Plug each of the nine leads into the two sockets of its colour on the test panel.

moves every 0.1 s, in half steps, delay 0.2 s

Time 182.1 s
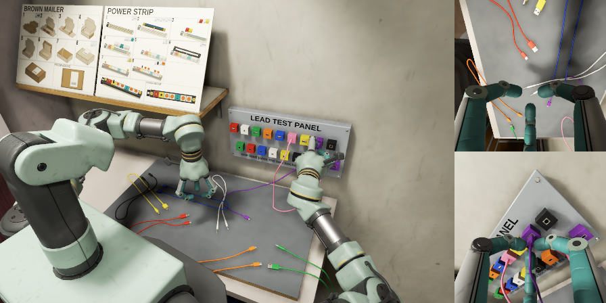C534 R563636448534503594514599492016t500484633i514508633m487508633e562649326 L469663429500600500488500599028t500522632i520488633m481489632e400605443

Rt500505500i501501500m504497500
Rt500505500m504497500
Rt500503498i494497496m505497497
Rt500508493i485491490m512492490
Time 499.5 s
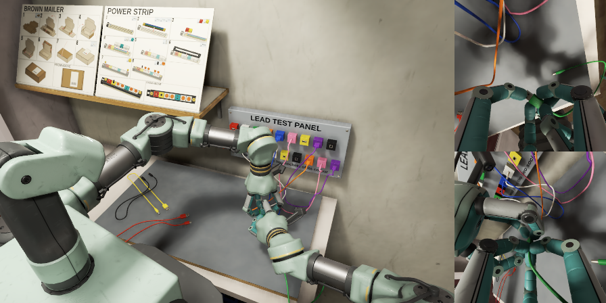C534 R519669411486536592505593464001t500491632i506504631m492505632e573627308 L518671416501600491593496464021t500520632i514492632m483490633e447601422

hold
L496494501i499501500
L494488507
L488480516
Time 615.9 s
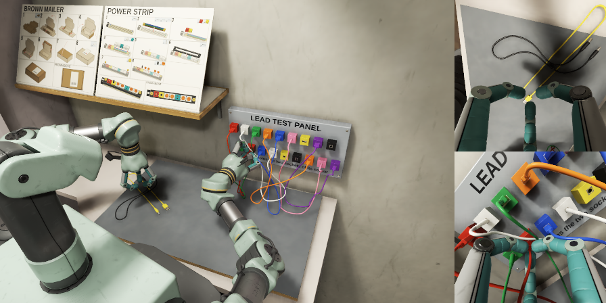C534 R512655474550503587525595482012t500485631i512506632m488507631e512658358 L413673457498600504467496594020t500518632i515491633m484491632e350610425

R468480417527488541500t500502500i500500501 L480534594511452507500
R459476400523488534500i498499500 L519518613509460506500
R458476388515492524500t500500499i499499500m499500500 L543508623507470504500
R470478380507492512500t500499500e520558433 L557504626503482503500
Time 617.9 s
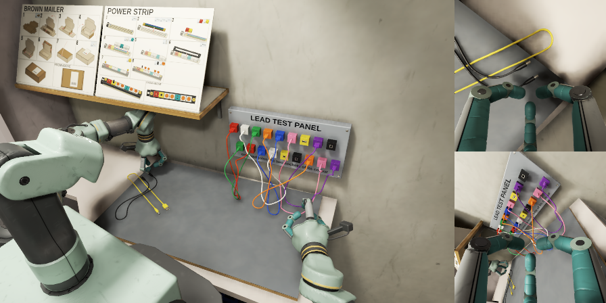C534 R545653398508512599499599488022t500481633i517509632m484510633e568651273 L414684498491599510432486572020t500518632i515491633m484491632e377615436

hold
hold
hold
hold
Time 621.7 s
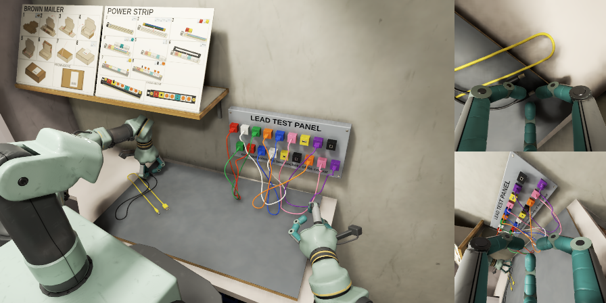C534 R548653394505512599499599488022t500481633i517509632m484510633e575629274 L409694501490599509429486569018t500517632i514493631m484491633e380621436

Lt500498500i502498502m502501500
Lt500499498i500499500m504502497
Lt500498498i499500499m506503496
hold
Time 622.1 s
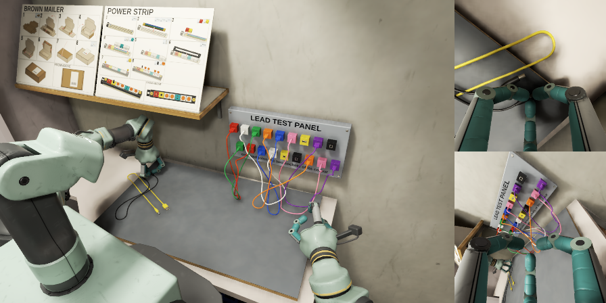C534 R548653394505512599499599488022t500481633i517509632m484510633e575629274 L410694501490599509429486569010t500513633i510495631m487493633e381621436

hold
hold
hold
hold
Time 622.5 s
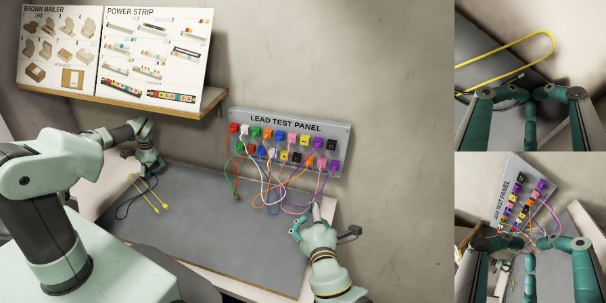C534 R548653394505512599499599488022t500481633i517509632m484510633e575629274 L410694501490599509429486569010t500513632i510495630m487493633e381621436

hold
hold
hold
L493504496i498500499m507502495
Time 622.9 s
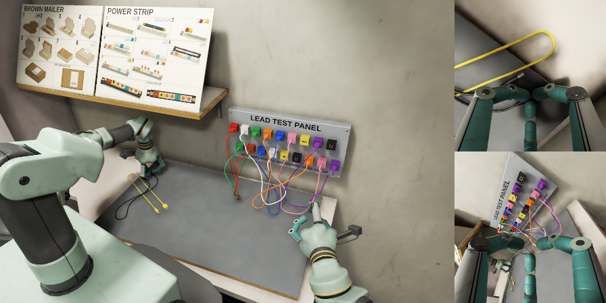C534 R548653394505512599499599488022t500481633i517509632m484510633e575629274 L410694501490599510429486569010t500513632i510495630m487493633e381621436

L493500494t500496497i495502498m509503494
L490490490
L488478481
L483468459500504500500i495501497
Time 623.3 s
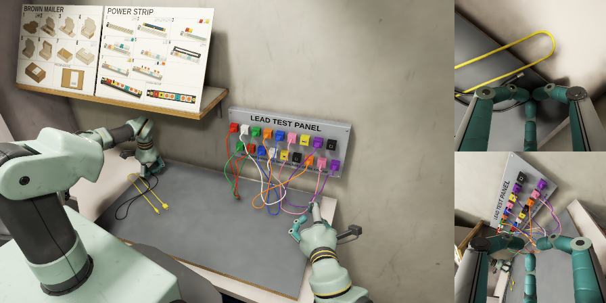C534 R548653394505512599499599488022t500481633i517509632m484510633e575629274 L410694501490599510429486569010t500513632i510495630m487493633e380621436

L478460433500506500500t500500501
L475460404500508500500t500501501i496499498m505502497
L472462381500508500500m504502498
L471466368m505502497
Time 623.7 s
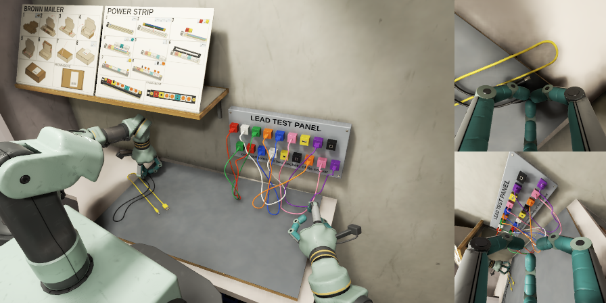C534 R548653394505512599499599488022t500481633i517509632m484510633e575629274 L408691496490599510430486570007t500510630i511497631m489494632e373619434

R496498499 L472466364499506498500t500500499
R485500501 L486468367499510498500t500499499i495500497m506502496
R470502505500498500500 L506470376499516498500t500498499i494501496m507503495
R442504511500496500500 L544472391496524499500
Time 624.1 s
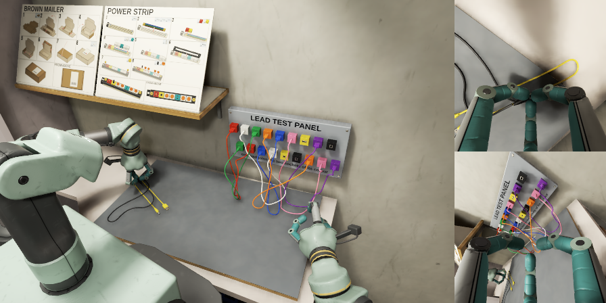C534 R548653394505512599499599488022t500481633i517509632m484510633e575629274 L403685477490599511432486572007t500510630i511496631m488495632e355615427

R416508518502494500500e498524563 L577474405494530499500
R394510523502494500500e493536583 L603474417494532499500
R383512526502492500500 L615476422495534497500t500502501i496499498m505500497
R377512527 L618476423495532497500t500504502i498498500m503499499e581492541
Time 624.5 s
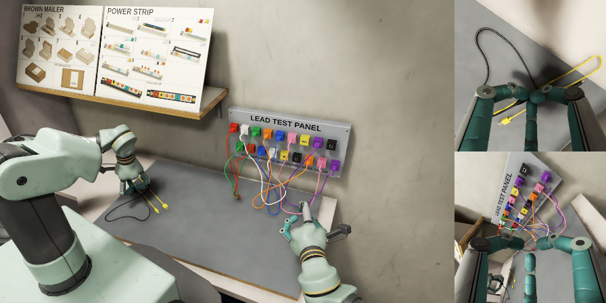C534 R541654396504512599499599488022t500481633i517509632m484510633e575631279 L408681459492599511440487579006t500508629i511497631m488496631e349614424

R373512526502492500500 L618476423495532497500e591488542
R373510524502492500500 L618476423496532499500t500501501i497499499m503500498
R375510525502492499500 L620476425496534499500t500500501i498499499m502500499
R377510527502492499500 L620476425496534499500t500499500i497499498m503501498
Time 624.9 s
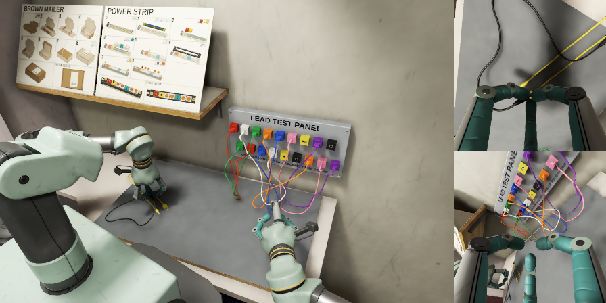C534 R524656400500511599499599489022t500481633i517509632m484510633e573639294 L424678449495599509453490588008t500511630i512496631m489495632e360612430

R375512526 L620476425495532497500t500501500i498499499m502500499
R375510526502492500500e431558603 L620478427495530497500
R373512524502492500500 L614478434496528499500t500500499i497499499m503501498
R375510525502492500500 L593482464496524499500t500499499i496500498m504502497
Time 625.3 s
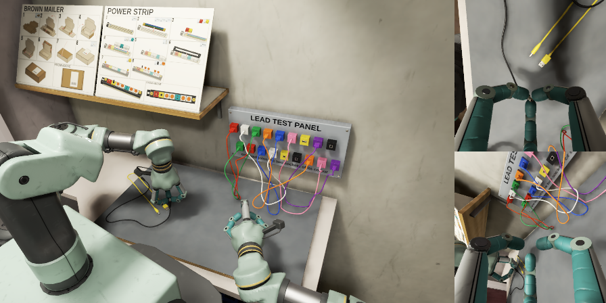C534 R504658404496510599500599490022t500481633i517509632m484510633e565649311 L443675437497600508470492595008t500511631i512496631m489494632e377611436

R375512525500492500500 L570486498498518500500t500498499i495501497m505502497
R379510525500492500500 L539492527t500498499i494501497m506503496
R384510524 L515498540t500498499i494501496
R405508519502494500500 L503500533t500498499i493501496m507503495
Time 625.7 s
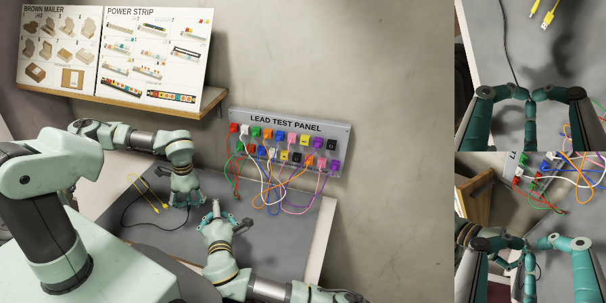C534 R482660409492509599500600491022t500481633i517509632m484510633e552659326 L462672429499600506486494599008t500511630i511496631m489494632e393610438

R429506512e447516541 Lt500500501i496499498m505501497
R460502505e474504525 Lt500501501
R481498502
hold
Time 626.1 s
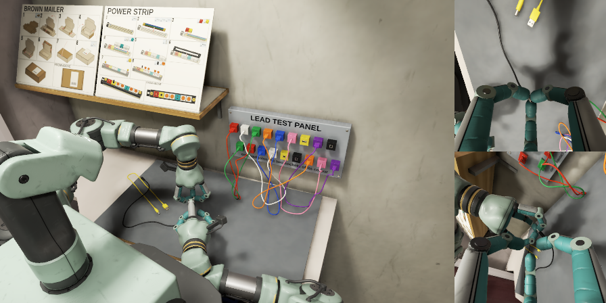C534 R466662413488509599501600491022t500481633i517509632m484510633e539665335 L464672435499600505488495599006t500510629i511497631m489495631e395609438

Lt500502501i498498500m502500499
hold
Lt500501500i497498499m503501498
Lt500499500i496500499
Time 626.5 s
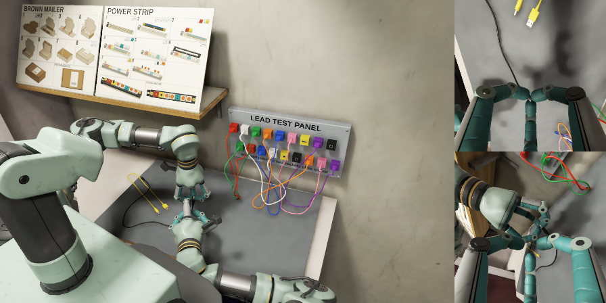C534 R463662414488509599501600491022t500481633i517509632m484510633e537666337 L464672435499600505488495599008t500511630i512496631m489494632e395609438

Lt500498499i496500497m505502497
Li495501497
Lt500498499i494501496m506503496
Lm507503496
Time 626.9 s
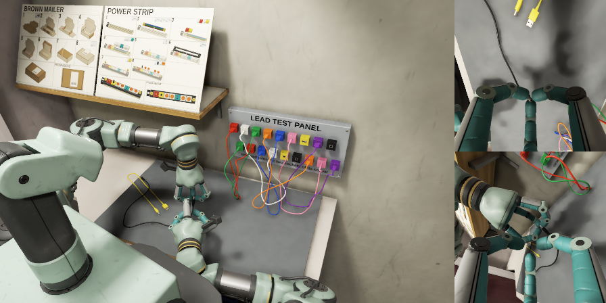C534 R463662414488509599501600491022t500481633i517509632m484510633e537665337 L464672435499600505488495599008t500511631i511496631m488494632e395609438

Li495500497m506502496
Lt500501500i496499498m505501497
hold
L501502502
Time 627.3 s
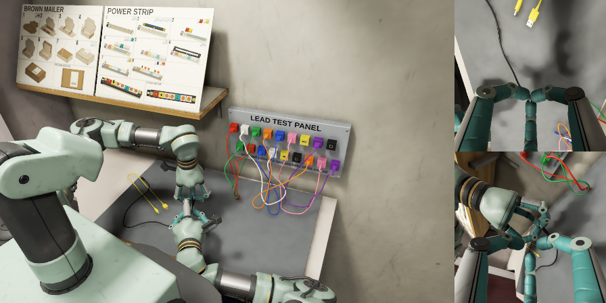C534 R463662414488509599501600491022t500481633i517509632m484510633e537665337 L464672435499600505488495599007t500509630i511497631m489495632e395609438

L504510509t500502501i498498499m502500498
L507524524
L512536538500502500500t500500501i497499499m503501498
L514548544t500499500i496500499m504502498
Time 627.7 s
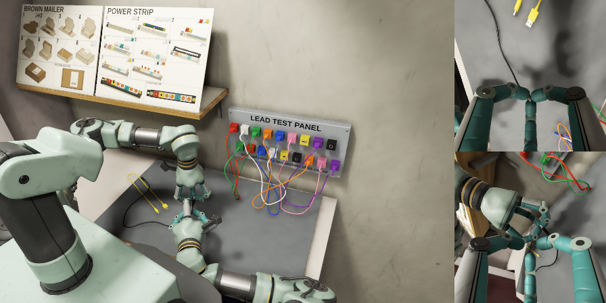C534 R463662414488509599501600491022t500481633i517509632m484510633e537665337 L464673436499600505488495599008t500511630i512496631m489495631e395610438

L516554545t500498499i495501498m505502497
L515556542i495501497m506502496
L512554536t500498499i494501497m507503496
L512550529t500500499i496499498m505502497
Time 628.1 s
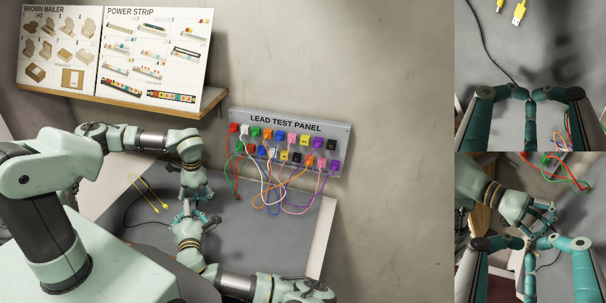C534 R463662414488509599501600491022t500481633i517509632m484510633e537665337 L466680442499600505488495599008t500511631i511496631m488494632e397614438

L509546525t500501500
L506540518
L504534511t500501501i498498500m503501498
L503524507t500501501
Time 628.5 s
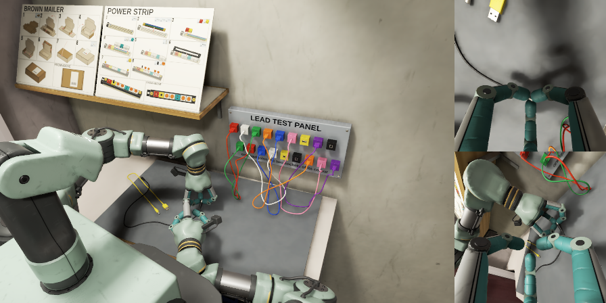C534 R463662414488509599501600491022t500481633i517509632m484510633e537665337 L468688448499600505489495599007t500510630i511497630m488494632e399619438

L501514502
L502506500t500502501i499497500m501500499
Lt500504501i502496501m498498500
Lt500506502i504495502m496497501
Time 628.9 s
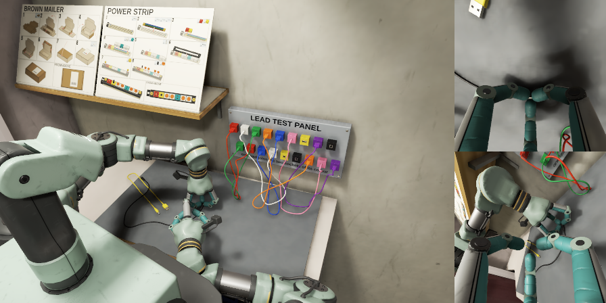C534 R463662414488509599501600491022t500481633i517509632m484510633e537666337 L468693450499600505489495599008t500512631i511497631m489494632e400622437

L500498498t500505501
Li503498501
hold
hold
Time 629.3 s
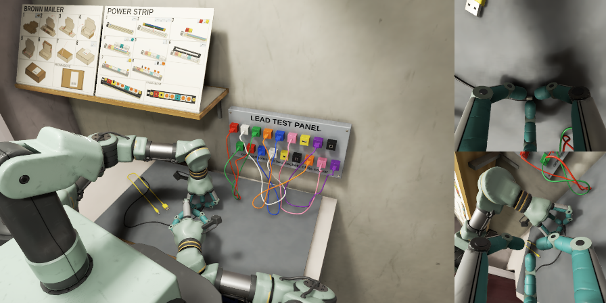C534 R463662414488509599501600491022t500481633i517509632m484510633e537665337 L469694450499600505489495599017t500517632i514492632m486492632e401622437

Lm499500500
L499492498
L501486496
L501474494
L506462491
L510452484
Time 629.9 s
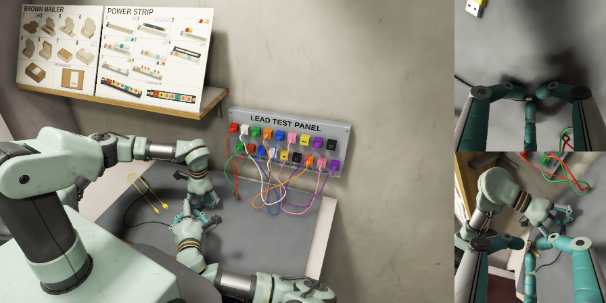C534 R463662414488509599501600491022t500481633i517509632m484510633e537665337 L468694450499600505489495599020t500518632i516491633m484491633e400622437

L515446479
L518452477
L515462481
L509476488
